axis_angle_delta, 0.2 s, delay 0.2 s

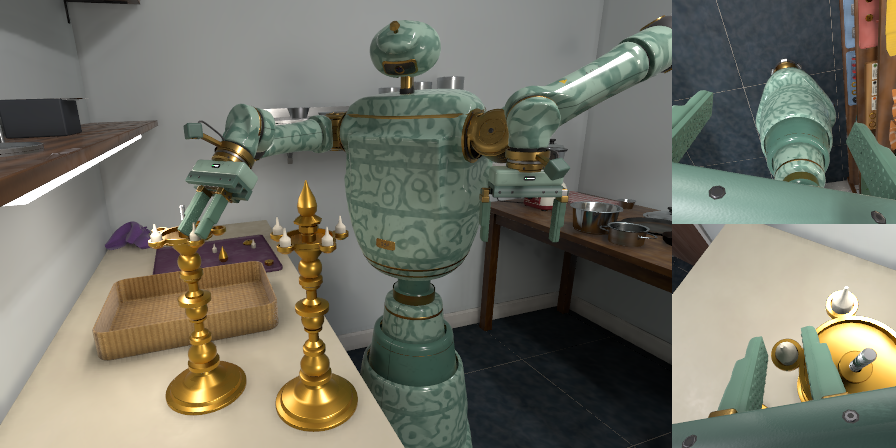R 680 -2 334, 70 12 -70, 17 -99 0, 29. L 256 365 284, -1 -1 -100, 57 -82 0, 110. Base. Camera 1003 593 523, -71 -64 -28, -66 75 -3

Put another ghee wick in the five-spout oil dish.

right position: -0.9 -1.8 5.2; rotation: -0.01 -0.01 -1.00 2.0
left position: 0.0 0.0 0.0
base: 0.0 0.0 0.0
